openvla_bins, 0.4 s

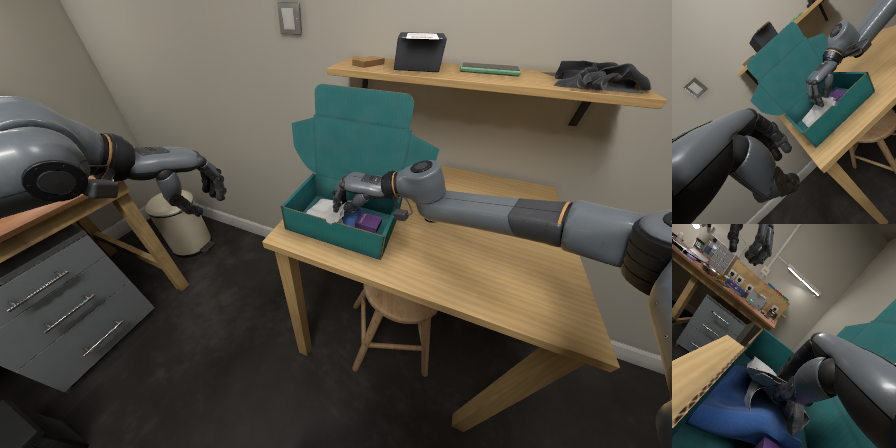R 13 -42 654, -43 52 74, -80 -59 -5, 0, tips 16 39 125, 24 54 125, 6 54 127, -13 48 121. L -242 -43 470, 12 61 79, -55 70 -45, 29, tips 17 -24 123, 26 -70 125, 6 -69 125, -15 -69 121. Base. Head 0 42. Camera 1250, 0 -74 -67

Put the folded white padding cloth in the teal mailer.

124 126 129 126 131 125 57 125 89 140 130 154 134 128 150 132 127 142 129 128 128 128 128 128 128 77 128 128 128 128 128 128 128 128 128 128 128 128 128 128 128 128 128
